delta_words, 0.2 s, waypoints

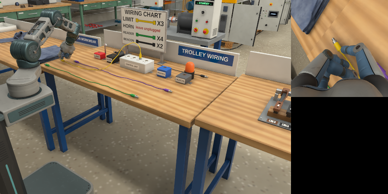R -628 576 1775, -46 80 39, 61 60 -52, 0, tips 0 21 129, 18 0 157, 0 -19 96, -18 0 158. Base. Camera 1468, 0 46 89, 100 0 0

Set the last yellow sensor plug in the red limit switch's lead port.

R left 16 down 11 away 12 tipaway 1 cw 4t500507492i500500500m500495503r500500500
